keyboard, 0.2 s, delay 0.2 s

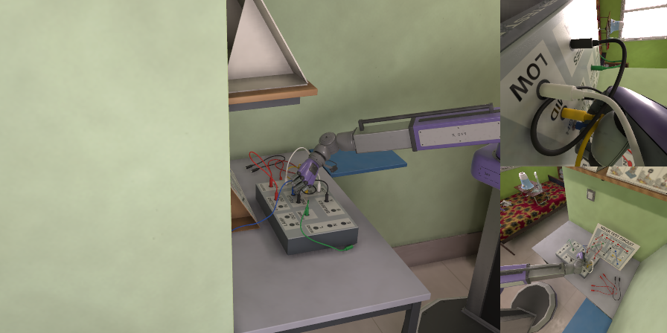R 149 1046 1778, -73 68 4, -6 -1 -100, 0, tips 14 37 104, 19 56 104, 7 32 70, -8 29 65, -17 31 57. Base. Camera 1928, 0 47 88, 100 0 0

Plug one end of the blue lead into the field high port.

> r1
